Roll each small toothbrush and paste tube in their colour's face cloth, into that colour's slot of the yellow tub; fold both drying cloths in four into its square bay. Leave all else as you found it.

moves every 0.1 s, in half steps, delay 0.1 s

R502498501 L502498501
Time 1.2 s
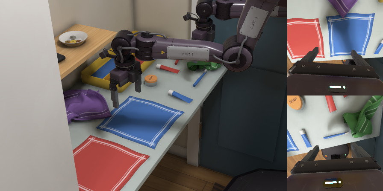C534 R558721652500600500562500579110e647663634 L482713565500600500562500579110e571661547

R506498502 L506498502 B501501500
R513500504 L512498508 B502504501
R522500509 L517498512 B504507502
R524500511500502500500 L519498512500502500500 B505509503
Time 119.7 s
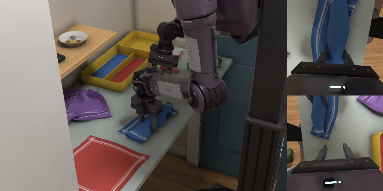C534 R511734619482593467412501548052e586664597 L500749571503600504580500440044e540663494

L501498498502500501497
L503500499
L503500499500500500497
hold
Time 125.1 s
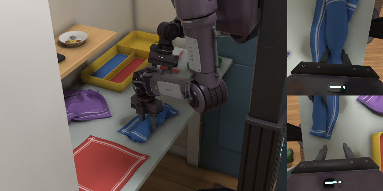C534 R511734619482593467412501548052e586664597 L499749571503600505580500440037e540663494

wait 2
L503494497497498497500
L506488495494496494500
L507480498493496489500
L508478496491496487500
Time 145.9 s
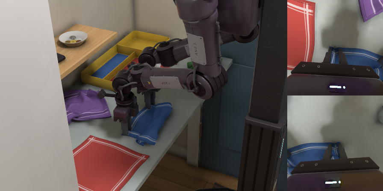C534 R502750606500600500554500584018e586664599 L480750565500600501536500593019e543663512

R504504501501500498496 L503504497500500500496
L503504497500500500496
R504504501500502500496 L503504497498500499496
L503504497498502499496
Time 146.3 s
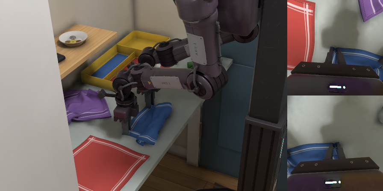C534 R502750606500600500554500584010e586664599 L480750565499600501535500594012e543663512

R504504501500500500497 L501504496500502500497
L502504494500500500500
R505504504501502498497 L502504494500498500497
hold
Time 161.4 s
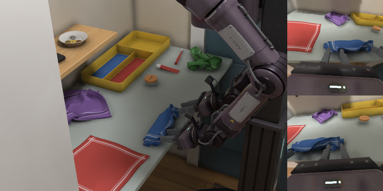C534 R530741588417545533538502592031e629644579 L512740547428545552557497582030e579638478

R501478503509488478540 L478458468478506483540
R501476504509486478540 L476456470476508484540
R499474504509486478539 L475458471475510486540
R499476502507486477500 L472464477474514488534
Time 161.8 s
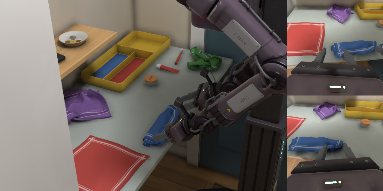C534 R530736589422556529528490595068e635640582 L508731541437562546561504579071e581629468

R497480501507484477500 L471472485476518489500
R494484498508482480500 L471476491480520492500
R491486495508482480500 L473480494481522494500
R491490495506480481500 L472482496481524494500
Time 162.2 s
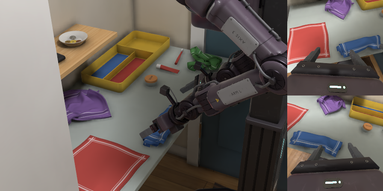C534 R530731588429567523514480597085e637639585 L502725537448574543573512568100e576628461

R490492493506480481500 L473484500483524495500
R488494490506480481500 L472488502483524495500
R486496490505478483500 L472490502483526495500
R485500487505476485500 L472488502485526495500
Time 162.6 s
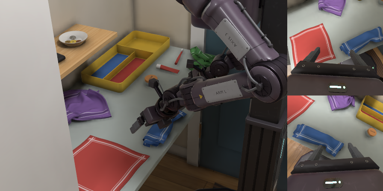C534 R528730586437576516495475597085e636641588 L496722537459582541585517551100e567630455

R484500485503476484500 L473488500485526495500
R486502485503478484500 L473488500483526495500
R484504485505476485500 L475488501483526495500
R484504485503476484500 L475488501485526495500
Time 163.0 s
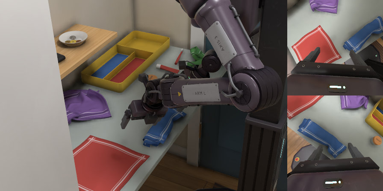C534 R524730583444583508474474593085e633645590 L490719537470588537593519530100e555635452

R484504485503476484500 L475488501485526495500
R484504485502476486500 L473486500483526495500
R484504483502476486500 L473486500483526495500
R486502483503476484500 L475488499483526495500
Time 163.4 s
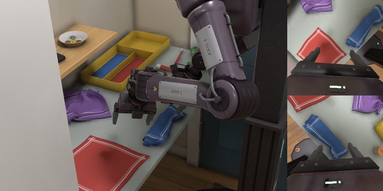C534 R520731579453588500454476586085e627650592 L484716536480593531598518509100e543641453

R486502485503476484500 L475488499483526495500
R486502485502476486500 L475488501483526495500
R486504485502476486500 L475486501483526495500e416530535
R486504485503476484500 L475486501483526495500e397512523
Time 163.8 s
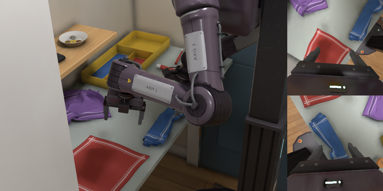C534 R517732575464593495437480575085e619655594 L477714536489597521598514487100e528649460

R486502485503476484500 L475486501485526493500e376488510
R488502486504476487500 L475486501485526493500e354454497
R488502486504476487500 L476486497483526495500e351430496
R490502486502478486500 L479488494483524495500e374428507
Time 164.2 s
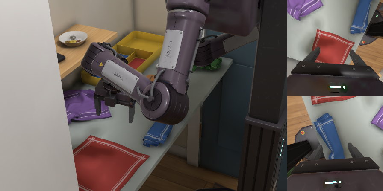C534 R513733572477597492422486561085e609660597 L471711536495599511594508466100e498640461

R491500489502482488500 L481488494485520495500e403436516
R495500490501486490500 L486488498490516497500e432452517
R498500493500488494500 L492492498492510498500e456468514
R499498497501494498500 L499496497497506497500e478484510
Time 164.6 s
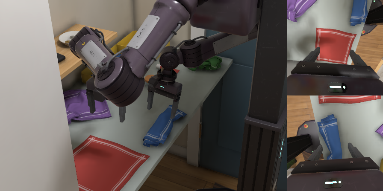C534 R511733569487599491414493550085e603662598 L466709535499600501588502453100e482629464

hold
R504500501 L504498501500500500500
R504500501500500500500
hold
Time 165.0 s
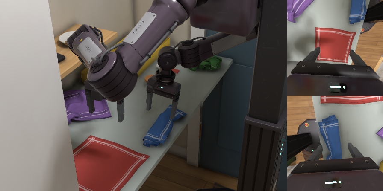C534 R511733569487599491413493548085e603662598 L466708534500600500588500452100e481629464

hold
hold
R503498499 L504498501
L506496502
hold
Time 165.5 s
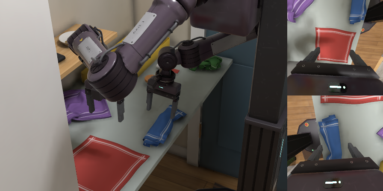C534 R511733569487599491413493548085e603662598 L466708534500600500588500452100e481629464

R504498501
hold
hold
R500506500499498497477
R498516499497496495500
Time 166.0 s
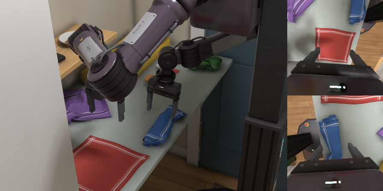C534 R511733569488599491413493548085e602662598 L466708535500600500588500452100e481629464

R494522498498494493500
R495528496499494491500
R496530499498496493500
R501530498
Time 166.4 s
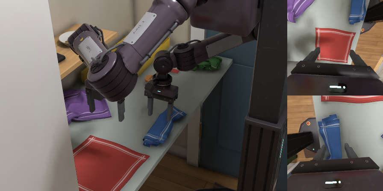C534 R510739569494599489411499545062e598662594 L466708535500600500588500452100e481629464

R502526501500498500500
R503524499
R500518500
R500512500
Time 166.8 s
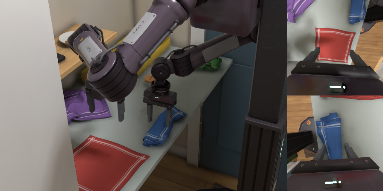C534 R510745568495599489410500544062e596662592 L466708535500600500588500452100e481629464

R502506501
hold
hold
hold
R502506501
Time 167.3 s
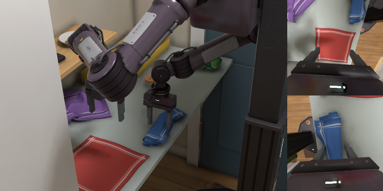C534 R509746568495599489410500544062e596662592 L466708535500600500588500452100e481629464

R500512500
R501514498
R501514498
hold
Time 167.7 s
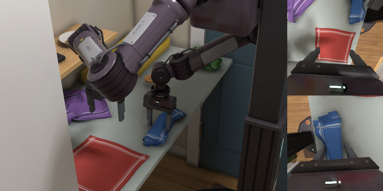C534 R509749568495599489410500544062e595662591 L466708535500600500588500452100e481629464

hold
R504500501
R504500501
hold
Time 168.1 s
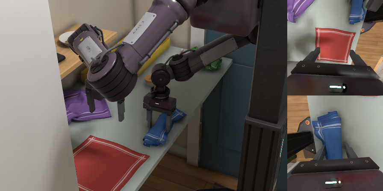C534 R509750568495599489410500544062e595662591 L466708535500600500588500452100e481629464

hold
R502500501500500500497
hold
hold
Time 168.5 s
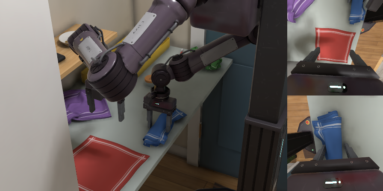C534 R509750568495599489410500544062e594662591 L466708535500600500588500452100e481629464

R502498501
hold
R502498501500500500497
hold
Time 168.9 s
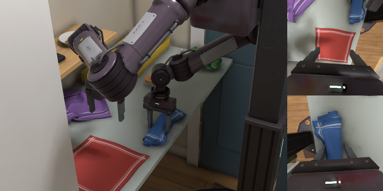C534 R509750568495599489410500544056e594662591 L466708535500600500588500452100e481629464

R502500501500500500497
hold
R502500501500500500497
hold
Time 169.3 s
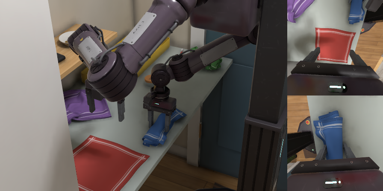C534 R509750568495599489410501544050e594662591 L466708535500600500588500452100e481629464

R502498501500500500497
hold
R502498501499500502497
hold
